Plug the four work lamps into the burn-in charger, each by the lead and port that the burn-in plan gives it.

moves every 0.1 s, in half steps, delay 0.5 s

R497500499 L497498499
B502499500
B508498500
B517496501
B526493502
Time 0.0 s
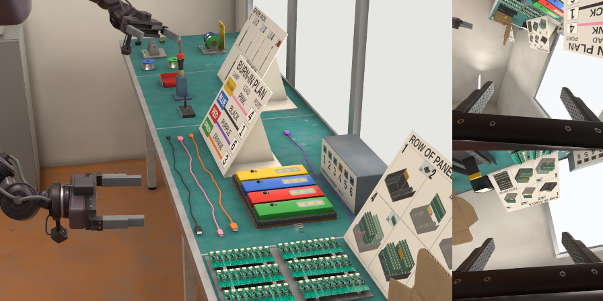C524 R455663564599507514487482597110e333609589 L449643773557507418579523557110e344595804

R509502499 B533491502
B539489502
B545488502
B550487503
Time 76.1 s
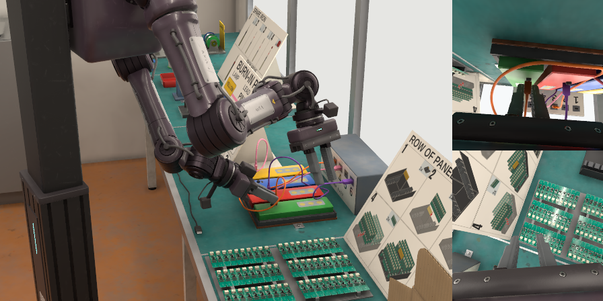C524 R550687627526590465419500441027e489632575 L524717666582555517479501598011e435641713

L497494502
hold
hold
L498500501
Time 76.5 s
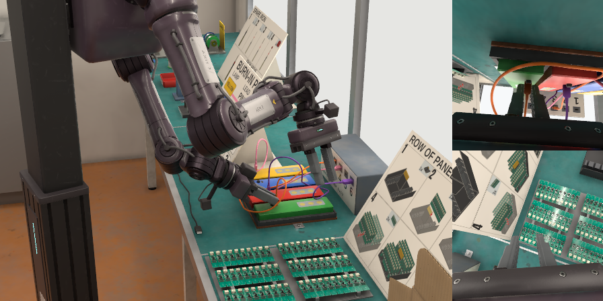C524 R550687627526590465419500441027e489632575 L524718666581555517479501598011e435641712

L498502501
L498502501
hold
hold
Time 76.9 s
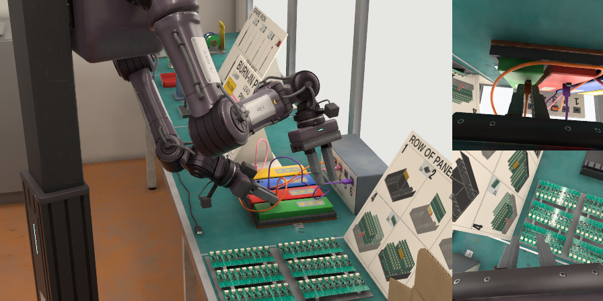C524 R550687627526590465419500441027e490632575 L524717666581557517479501598011e435641714

L497500499500500500513
hold
hold
hold
hold
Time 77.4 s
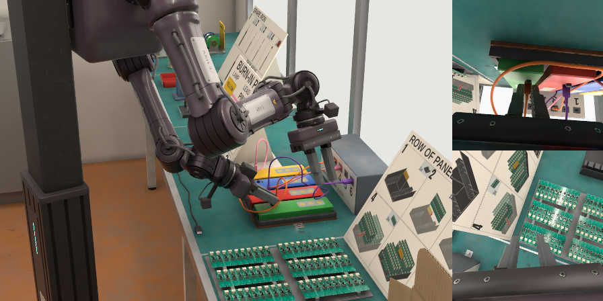C524 R550687627526590465419500441027e489632575 L524718666581556517479501598011e435641713

hold
L488490500
L472478496
L453466500502502499500
L436456511506504501500
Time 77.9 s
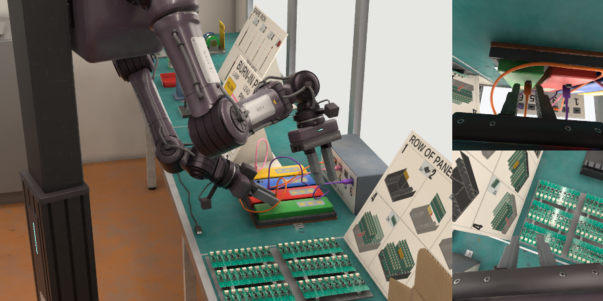C524 R550687627526590465419500441027e489632575 L524718666581556517479501598024e435641713

L431466537509510504500
L440486570513518506500
L448500591518522506500e482472605
L451506596519522507500e482462600
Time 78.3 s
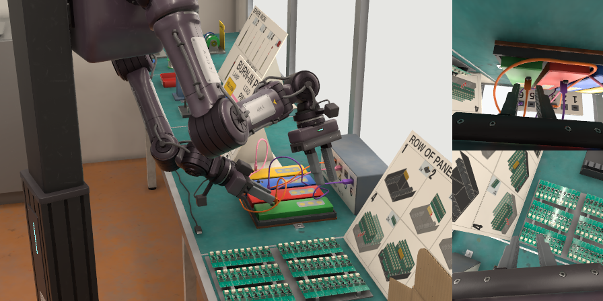C524 R550687627526590465419500441027e489632575 L520715665581556517479501598024e434641715

R489500502 L450508594520522509500e476456595
R476506503500504500500 L449506592521522511500
R460512508502506499500 L449506592522522512500
R449514513502508499500 L450506594523522514500
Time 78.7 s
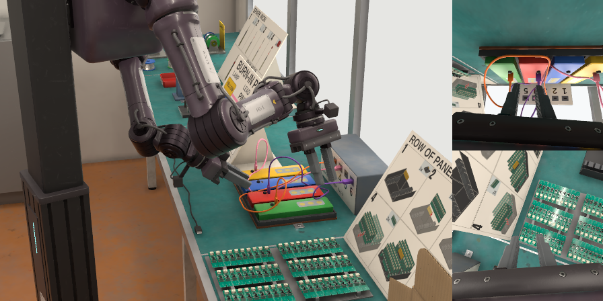C524 R550687627526590465419500441027e490632575 L506709676580558513490492599024e429640731

R438520514503508501500 L451508596524522516500
R432522516503510501500 L451508596525524518500
R426526517503512501500 L449508597527524521500
R427526519503512501500 L449508597528522523500e473432547
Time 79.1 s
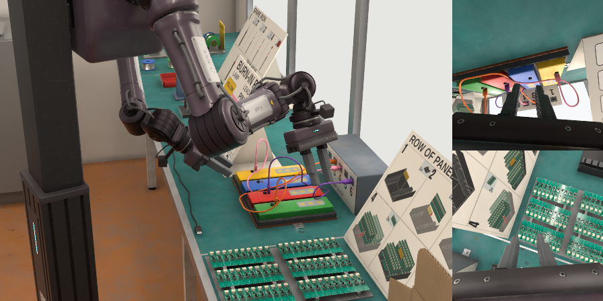C524 R547688628525590465418500443027e490631574 L496711697578563509508477597024e424630752

R427526519503510501500 L449506597528522527500
R427526519504510502500 L452506598529524529500
R428526521504512502500 L452508598529524532500
R426526522503512501500 L451506596529524536500
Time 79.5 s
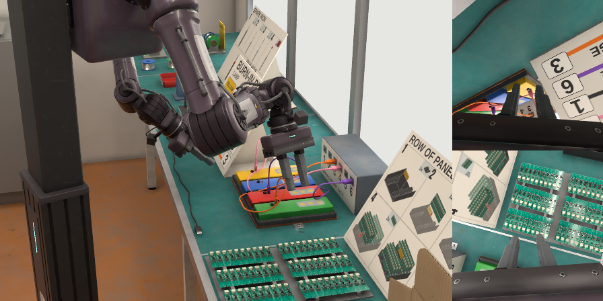C524 R533693632523591465414501449027e489631573 L485713719570571508529461587024e417617768

R428526521503512501500 L453504595530522538500
R428528521504514502500 L453504592529522539500
R429528522504514502500 L456504588527522540500
R429530522501512502500 L459502586528520542500
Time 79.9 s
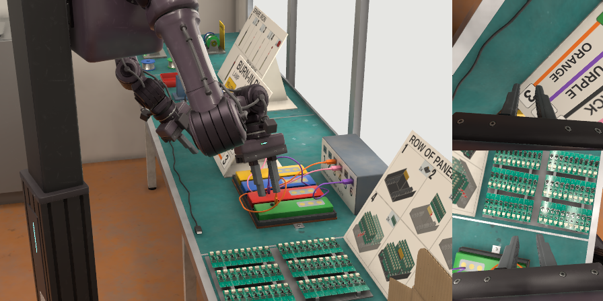C524 R519698636519592465411502455027e489631574 L476714738559580513549452573024e410602777

R429530522501512502500 L460500581527520544500
R432528523504514502500 L463500577524518546500e543498502
R436526523504512502500 L467500572523516545500
R444524520501510502500 L471498567522516540500
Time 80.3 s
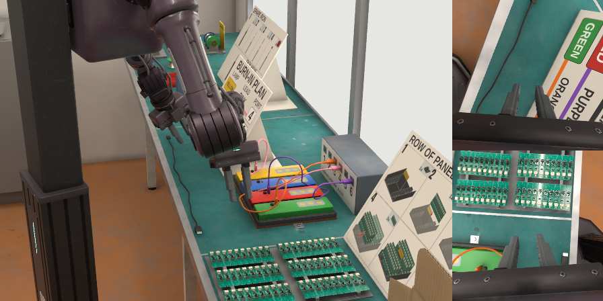C524 R501705642515593465406502466027e488634578 L464716763535590525577457548024e405592780

R456520516501510502500 L474496553519514535500
R466514509501508502500 L480496540514510527500
R480508505 L489496523508504516500
L497498507
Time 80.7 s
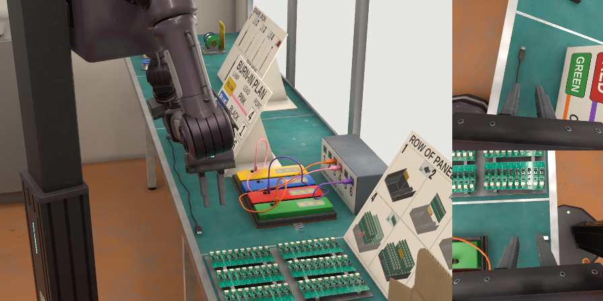C524 R485712647510593465403501475027e484638584 L455716781509592539593479528024e409589781

R497500499
hold
hold
hold
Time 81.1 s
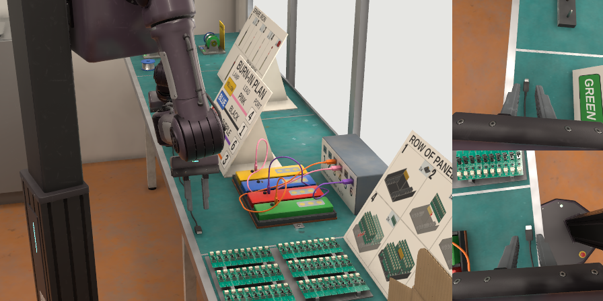C524 R477716651507593465402500482027e480641589 L450716793492586550598499518024e417591780

R501500497
R501500494 L500500496
R501500494
L500498496
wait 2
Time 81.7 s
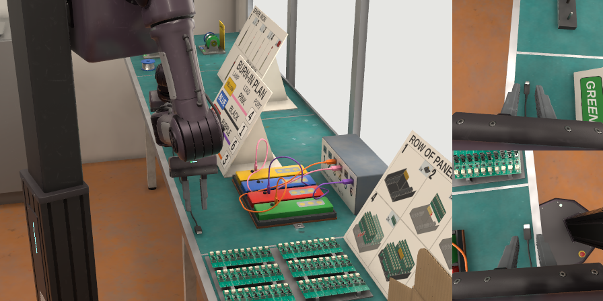C524 R476716651507593465402500481027e479641590 L450716793491586550598500518024e419592780

R500520496494500499500 L500520500506502501500
R501542494492500498500 L500540500511502503500
R500544496492500498500 L501542497511500503500
R500536496494500499500 L501534497507500500500
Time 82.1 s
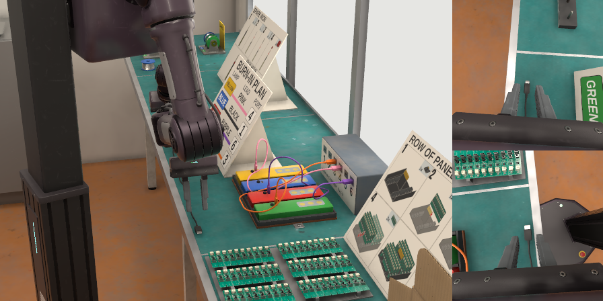C524 R476716651507593465402500481027e479641590 L450716793491586550598500518024e419592780

R501528497497500499500 L499528498504500500500
R498524497 L498522497
L500512496
hold
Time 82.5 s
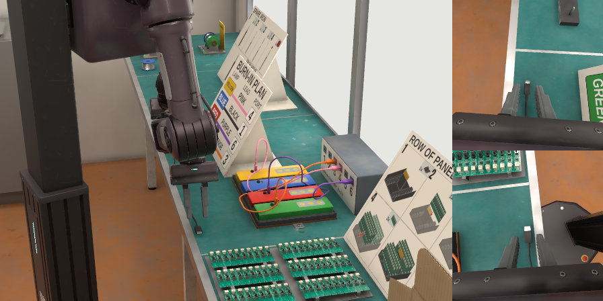C524 R477721650507592462402500481027e476643592 L450721793490584554599500517024e423596778

R500500500
R500500500500500500472 L499502498500500500476
hold
hold
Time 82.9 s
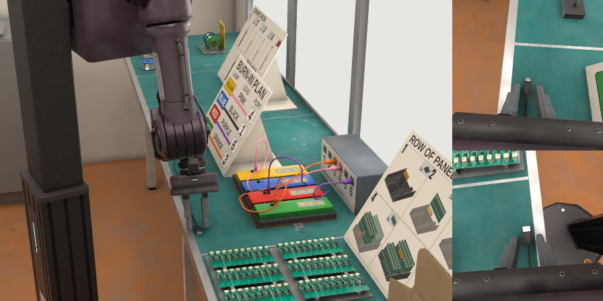C524 R477728650508591458402500482027e472644596 L450728793490582557598500517024e427602775

hold
hold
hold
hold
hold
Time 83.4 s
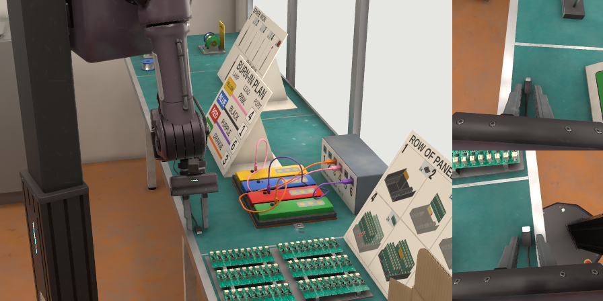C524 R477728650508591458402500481026e471644596 L450728793490581557598500517013e427603774

R511490510500494500500 L506490487495496496500
R521480522500486500500 L511480472491490489500
R529470536500480500500 L517466459490486483500
R533462543500474500500 L519458446486482478500
R539456549500470500500 L525458445485480476500
R542454554500470500500 L524464448484478474500
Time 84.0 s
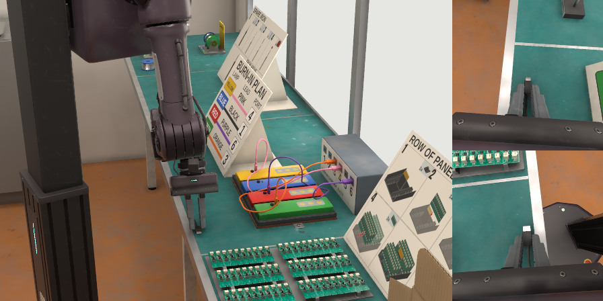C524 R477728650508591458402500481014e471644596 L450728792490582557598500518011e427603774

R544452557501468502500 L526470454483478475500
R544452557501468502500 L527476460483478475500
R544452557502468499500 L526480463484478474500
R543454555502468499500 L525484464484480474500
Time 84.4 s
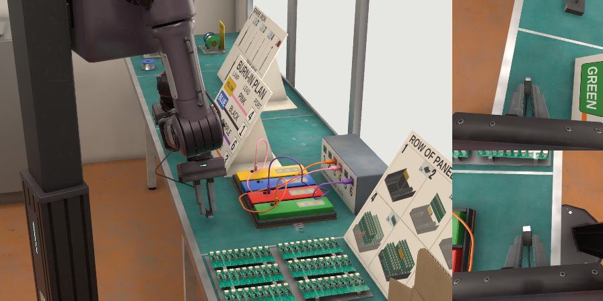C524 R484721659515591460407500464014e479644600 L454721783496588548595488530011e421597778

R545454554500468500500 L526484465484480474500
R545454554500468500500 L528484466484478474500
R546458552500468500500 L528484466484478474500
R546464549502468499500 L527484467484480474500
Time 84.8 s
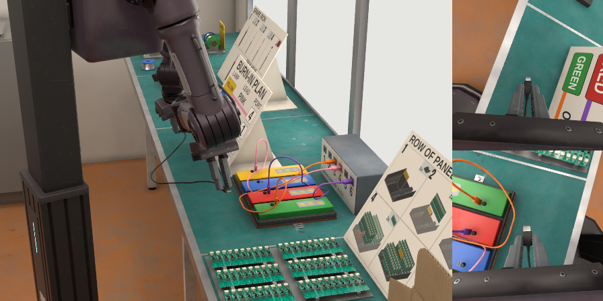C524 R494710673524591466418500442015e488642606 L460715773506593536584476548011e414593780

R548470543503468501500 L527482467483480475500
R550476540500468500500 L527482467482478474500
R552482536500468500500 L527482467484478474500
R555486532502468499500 L527482467484480474500
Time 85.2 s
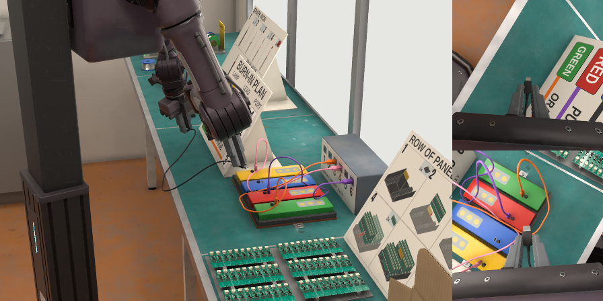C524 R504701685532591473435500424015e493640612 L466711766519595526569468565011e408591781

R556492527502468499500 L528482469484480474500
R557498524500466500500 L527482467484478474500
R556502519501466502500 L527480467484478474500
R557506517503468501500 L528480469484478474500
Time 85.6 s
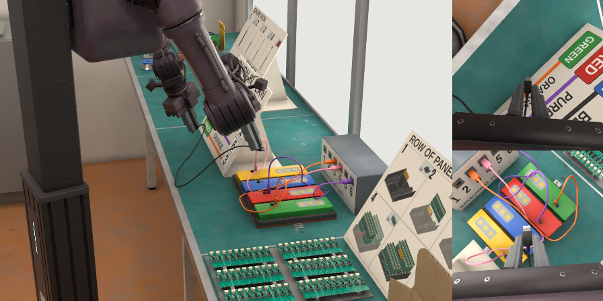C524 R514695694537591480454500411015e495638616 L472708760532593519553466578011e403590781

R561508514502468499500 L528482469483480473500
R560506517502468499500 L528482469483480473500
R560508517502468499500 L526480470484478474500
R555514520500470500500 L526480470484478474500e516522495
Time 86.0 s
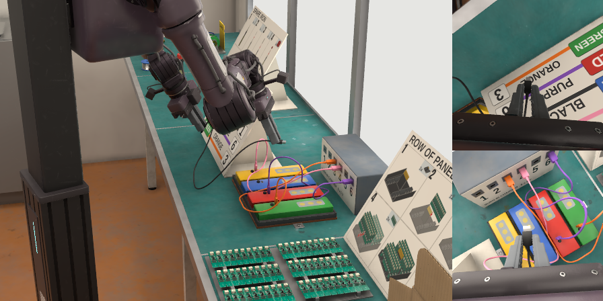C524 R529693702541591492481499402015e495638617 L479704752548587514530469590011e400592780

R539530530500476500500 L526480470484478474500
R524548539502484499500 L525480473484478474500
R512548539502492499500 L523482472485480476500
R505536535 L520482476489482478500
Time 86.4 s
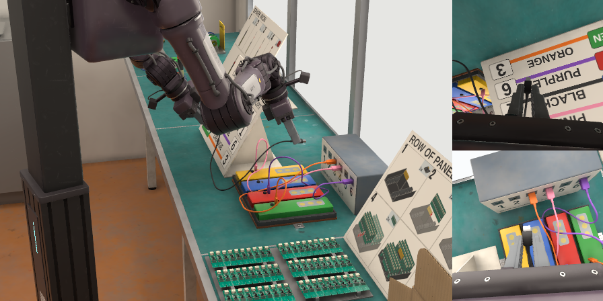C524 R542695706541591502506500400015e494639617 L485700746562577512509478597011e400595779

R505520527 L516484481492486484500
R509508523 L509490485493490488500
R507502512 L505494490
hold
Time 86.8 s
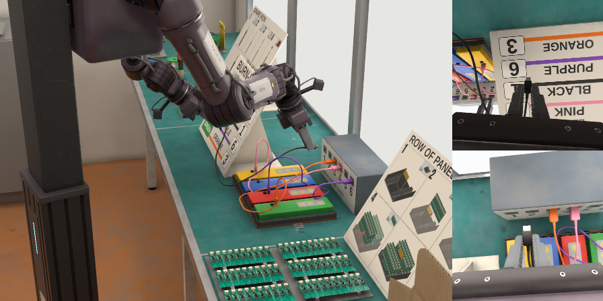C524 R550702712540591509521500402015e494638624 L490696740573567514491489599011e403601777

hold
hold
R498498497
hold
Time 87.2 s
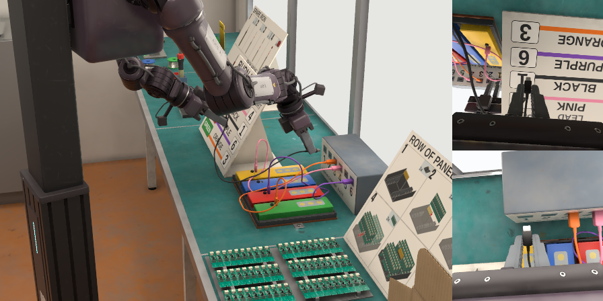C524 R553708720540591509522500402015e495635633 L494693736579559518479499598011e405607775

R503498498
R513500499
R519498500
R517498501
R514498501
R514498501
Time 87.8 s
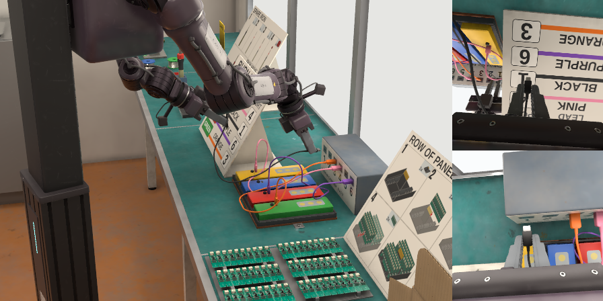C524 R553708720540591509522500402015e495634634 L494693736579559518479499598011e405607774

R517498501500500500500
R522498501
R520498502
R520498502
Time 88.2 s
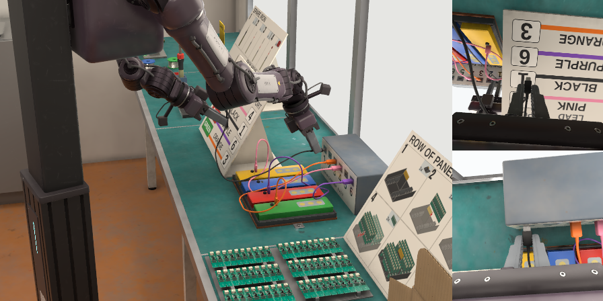C524 R556709721540591509522500402015e496633636 L494693736579559518479499598011e405607774

R509498499
R503498498
R500498496
R497498495
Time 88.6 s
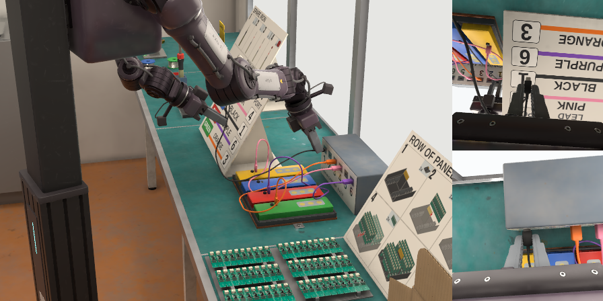C524 R558708721539592509523500403015e497631639 L494693736579558518479499598011e405607774

R495498496
hold
hold
R495498496500500500513
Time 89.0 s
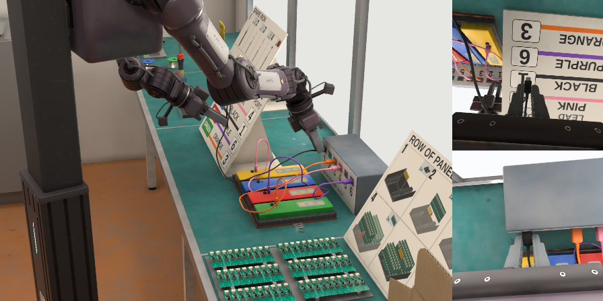C524 R558709721540591509522500403015e497631639 L494693736579559518479499598011e405607774

hold
hold
hold
hold
hold
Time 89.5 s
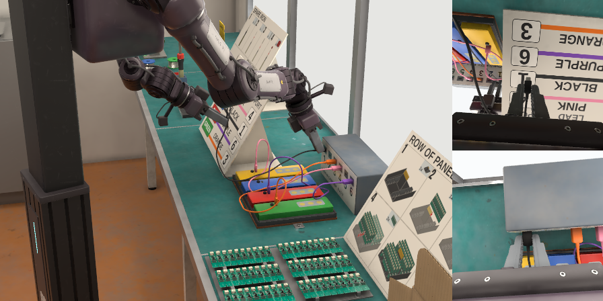C524 R558709721540591509522500403015e497632638 L495693736579559518479499598011e405607775

R498488497
R498466497
R496448482
R493438458502504499500
R491438435501508497500 L505498485
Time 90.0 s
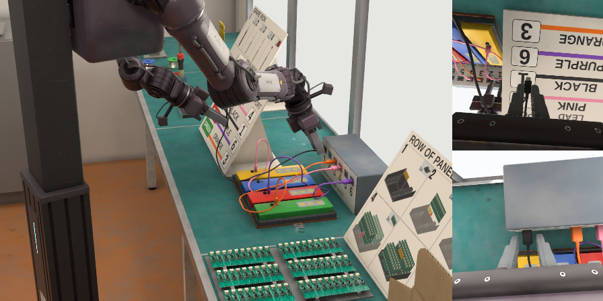C524 R558709721540591509522500403027e497632637 L494693736579559518479499598011e405607774

R490440419501512497500 L514496466
R488448411501512497532 L524494443
R485456406499512498500 L534494425
R478466403499514498500 L541494414501500497500
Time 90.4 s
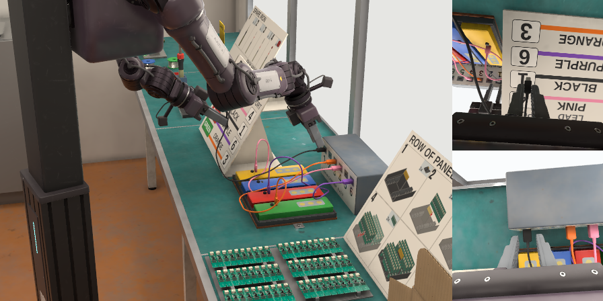C524 R557702720540591509522500402028e497634633 L494693736579559518479499598011e405607774

R472476400499514498500 L544492407e563550454
R467484401499512498500 L544494403
R464488400499512498500 L546500406
R464490400499514498500 L543522424
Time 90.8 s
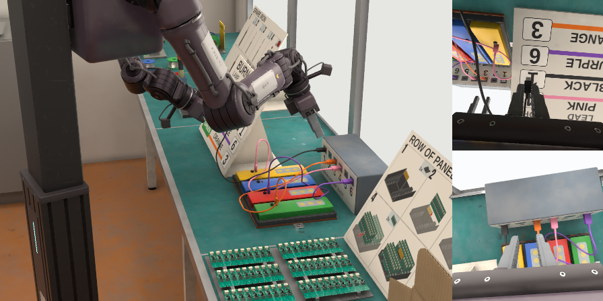C524 R554689704543590507515501401028e495639616 L498693729579558517479499598011e409611772

R464490403499514498500 L537556454
R462490404499512498500 L527572479
R462488404499512498500 L516568495
R464488407499512498500 L508554502
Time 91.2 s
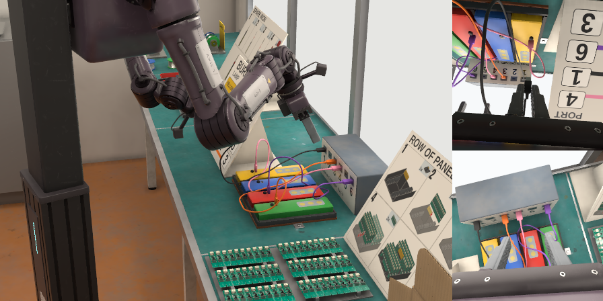C524 R550683685544590503507500400055e490640597 L506692712580557517479499598011e422622762

R468490414499512498500 L501544502
R472492428499510498500 L498528501
R479494447499506498500 L497512502
R486496469499504498500
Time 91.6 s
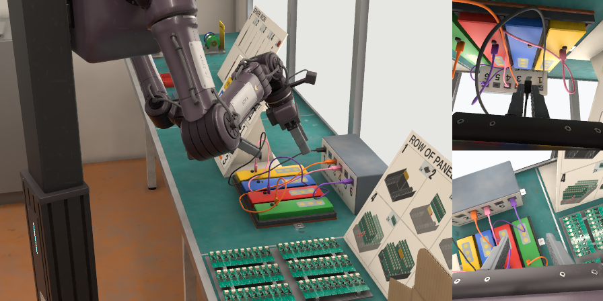C524 R541681661545589499496501400060e485635577 L516702698580557518479499598011e430631749

R493498488
hold
hold
R497498499
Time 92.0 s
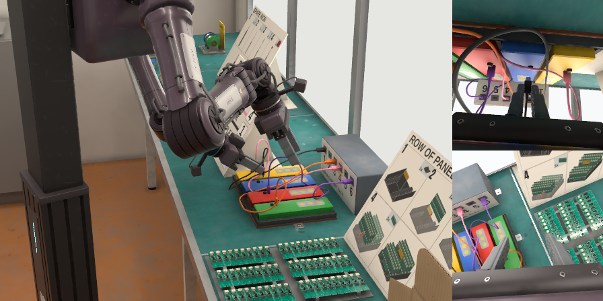C524 R533679642546589495488501401060e478625560 L518712698580557518479499598011e430634744

hold
hold
hold
hold
